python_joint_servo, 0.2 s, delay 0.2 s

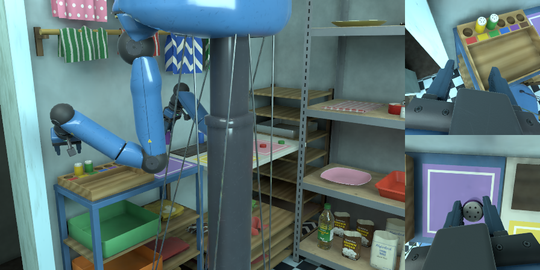R joints 10 -2 127 9 -102 -19, 474 -247 890, 41 9 -91, 23 -97 0, 35. L joints 45 -11 137 45 -105 -55, 388 309 936, 61 -36 -71, -50 -86 0, 60. Torso joints 638. Base. Camera -889 970 1323, 66 -71 -24, -74 -68 -1
right.servo_j([0.169, -0.028, 2.216, 0.164, -1.782, -0.333])
right.gripper.move(0.035)
left.servo_j([0.790, -0.201, 2.389, 0.792, -1.840, -0.954])
left.gripper.move(0.060)
torso.move(0.638)
base.move(0.000, 0.000, 0.000)

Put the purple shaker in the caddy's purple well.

right.servo_j([-0.070, 0.014, 2.177, 0.163, -1.786, -0.313])
right.gripper.move(0.000)
